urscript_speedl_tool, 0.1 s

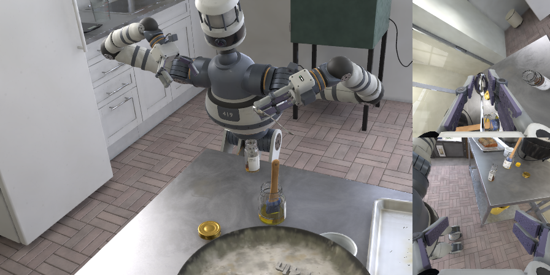R -132 589 1472, 49 68 -55, -68 -10 -73, 120. L 101 546 1119, -93 32 -19, 18 83 53, 27. Camera 778, -5 49 87, 100 9 0

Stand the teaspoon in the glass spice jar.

speedl(in_tool([0.000, 0.000, 0.000, 0.00, 0.00, 0.00]), a=5) # right
rq_move(0) # right
speedl(in_tool([0.070, 0.005, 0.031, 0.28, 0.50, -1.08]), a=5) # left
rq_move(202) # left
